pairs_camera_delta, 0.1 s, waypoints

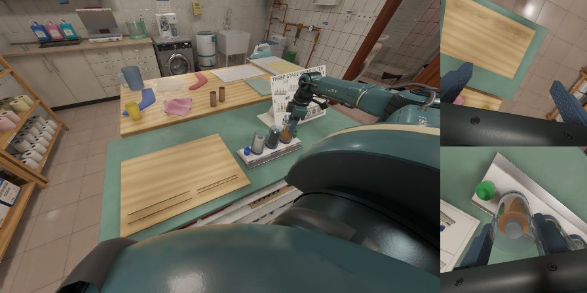R 331 -96 703, -1 70 72, -27 69 -67, 57. L -242 -161 153, 0 70 72, -82 41 -39, 110. Base. Head -34 46. Camera 567, 0 -70 -72

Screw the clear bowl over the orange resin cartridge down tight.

R: position x=+0 y=-2 z=+0 rotation rx=-0.5 ry=+6.3 rz=+6.4 grip=-6 | L: position x=+0 y=+1 z=+1 | base forward=+0 left=+0 turn_left=+0.0 | head pan=+0.2 tilt=-0.2
